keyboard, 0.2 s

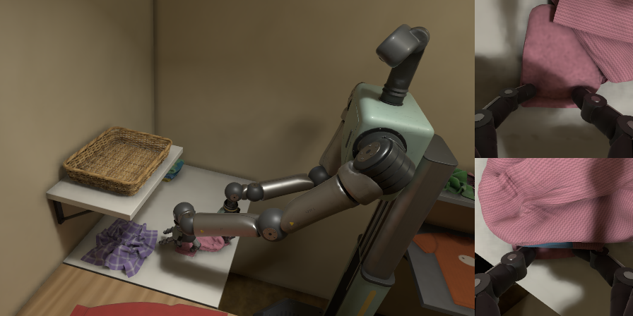R 69 1014 974, -9 99 -5, -61 -2 79, 35, tips 0 -27 145, 23 99 132, 0 26 147, -23 99 132. L -78 1008 887, 4 98 22, 95 3 -30, 35, tips 0 27 145, 23 -103 129, 0 -25 146, -23 -98 133. Base. Camera 1833, 7 53 84, 99 -13 0

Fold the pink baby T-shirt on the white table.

R> f1 ring 0 -1 1 L> d1 f3 w1
